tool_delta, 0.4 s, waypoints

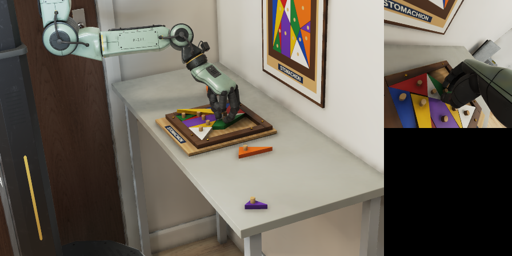R 46 790 1733, 1 100 0, 79 -1 -61, 16, tips 20 38 149, 31 74 150, 9 73 150, -14 50 72. Base. Camera 834, -3 43 90, 100 6 0

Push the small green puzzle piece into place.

R500500496500500500507t499497500i500503500m500504499r500499507
